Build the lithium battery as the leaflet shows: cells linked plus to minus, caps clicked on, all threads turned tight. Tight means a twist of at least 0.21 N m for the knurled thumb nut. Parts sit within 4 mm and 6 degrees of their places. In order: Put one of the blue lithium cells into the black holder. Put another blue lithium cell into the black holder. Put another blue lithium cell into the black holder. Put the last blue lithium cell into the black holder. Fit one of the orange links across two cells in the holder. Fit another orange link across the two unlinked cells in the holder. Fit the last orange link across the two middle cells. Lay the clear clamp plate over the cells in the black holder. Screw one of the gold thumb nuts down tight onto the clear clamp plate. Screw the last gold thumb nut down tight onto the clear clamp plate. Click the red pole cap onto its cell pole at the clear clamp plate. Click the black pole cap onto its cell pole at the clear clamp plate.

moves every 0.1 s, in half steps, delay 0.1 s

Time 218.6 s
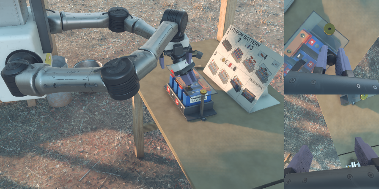C536 R522660520504600506598495519094e474631452 L545706554544581461433500425020e461655622

L499522501e500504497
L500526500
L500526500
L500526500
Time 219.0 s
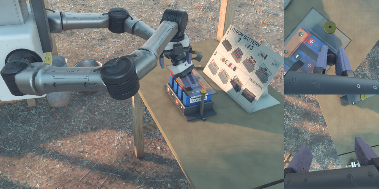C536 R522660520504600506598495519094e474631452 L545711555543581461433500425020e461656621

L500520500
L500512500
hold
L500502500
L500494500
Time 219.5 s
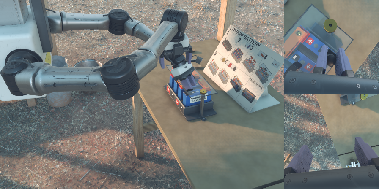C536 R522659520504600506598495519094e474631452 L545712555543581461433500426020e461657621

hold
hold
hold
L500500500
hold
